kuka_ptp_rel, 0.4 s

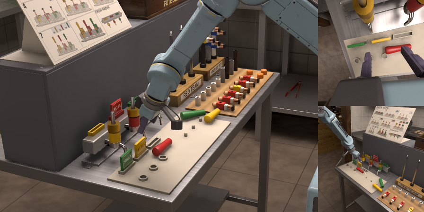R joints -19 44 -9 101 -5 13 13, 655 117 118, 42 -1 -91, -1 -100 1, 63. Torso joints 576. Base. Camera 8 1260 741, 42 -82 -39, -89 -44 -4

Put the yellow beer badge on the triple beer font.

PTP_REL {A1 0.43, A2 4.02, A3 0.25, A4 -2.18, A5 0.76, A6 -2.19, A7 0.59}
